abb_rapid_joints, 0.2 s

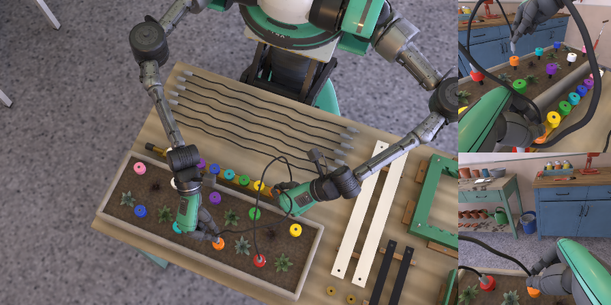R joints 103 17 -92 63 78 -43 77, 714 56 176, 6 64 -77, 98 -17 -6, 0, tips 13 40 126, 16 54 126, 7 44 65, -10 42 58, -22 41 53. L joints 92 66 -91 102 119 -41 6, 521 147 90, -26 -55 -79, -90 43 0, 0, tips 18 -38 125, 16 -54 126, 7 -43 69, -10 -41 61, -21 -40 55. Torso joints 206. Base. Camera 902 270 1413, -31 -20 -93, -40 92 -7
T_ROB_R: MoveAbsJ [103.3,16.7,-92.0,62.8,78.0,-42.9,77.3], vmax, fine, tool0;
T_ROB_R: g_MoveTo 0.0;
T_ROB_R: Set_thumb [13.3,39.8,125.8];
T_ROB_R: Set_index [16.3,53.6,126.2];
T_ROB_R: Set_middle [6.7,44.2,64.9];
T_ROB_R: Set_ring [-9.8,42.3,58.0];
T_ROB_R: Set_little [-21.5,41.2,52.9];
T_ROB_L: MoveAbsJ [91.9,66.5,-91.0,102.3,119.1,-40.6,6.1], vmax, fine, tool0;
T_ROB_L: g_MoveTo 0.0;
T_ROB_L: Set_thumb [18.3,-37.7,124.8];
T_ROB_L: Set_index [16.2,-53.6,126.2];
T_ROB_L: Set_middle [6.7,-43.5,68.5];
T_ROB_L: Set_ring [-9.6,-41.3,60.8];
T_ROB_L: Set_little [-21.0,-39.9,55.3];
Set_torso [206.3];
Set_base [0.0,0.0,0.0];

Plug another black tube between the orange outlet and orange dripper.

T_ROB_R: MoveAbsJ [103.3,16.7,-92.1,62.9,78.0,-42.9,77.4], vmax, fine, tool0;
T_ROB_R: g_MoveTo 0.2;
T_ROB_R: Set_thumb [15.8,52.5,122.2];
T_ROB_R: Set_index [18.5,40.2,121.9];
T_ROB_R: Set_middle [6.6,44.2,64.8];
T_ROB_R: Set_ring [-9.8,42.3,57.7];
T_ROB_R: Set_little [-21.3,40.4,52.9];
T_ROB_L: MoveAbsJ [91.8,66.6,-91.0,102.4,119.1,-40.6,6.1], vmax, fine, tool0;
T_ROB_L: Set_thumb [15.5,-47.2,121.7];
T_ROB_L: Set_index [17.9,-43.4,123.3];
T_ROB_L: Set_middle [6.6,-43.4,68.5];
T_ROB_L: Set_ring [-9.8,-41.2,60.0];
T_ROB_L: Set_little [-20.6,-39.9,55.5];
Set_base [-0.1,0.0,0.0];
